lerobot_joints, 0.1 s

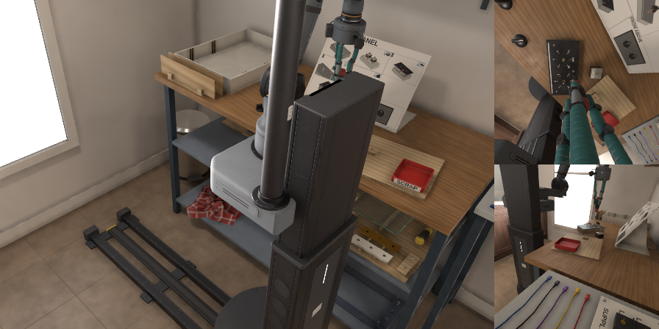R joints 49 39 11 102 -22 79 -120, 170 -437 1088, 0 0 -100, 15 -99 0, 31. Torso joints 791. Base. Camera -543 791 1745, 54 -59 -60, -72 -70 5
{"j1.pos": 49.3, "j2.pos": 39.3, "j3.pos": 11.0, "j4.pos": 102.3, "j5.pos": -22.3, "j6.pos": 78.5, "j7.pos": -119.5, "grip.pos": 24, "t1.pos": 790.6, "forward.pos": 0.0, "left.pos": 0.0, "turn_left.pos": 0.0}

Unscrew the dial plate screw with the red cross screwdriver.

{"j1.pos": 46.0, "j2.pos": 43.8, "j3.pos": 12.0, "j4.pos": 101.0, "j5.pos": -22.5, "j6.pos": 78.9, "j7.pos": -95.4, "grip.pos": 1, "t1.pos": 790.8, "forward.pos": 0.2, "left.pos": 0.0, "turn_left.pos": 0.0}
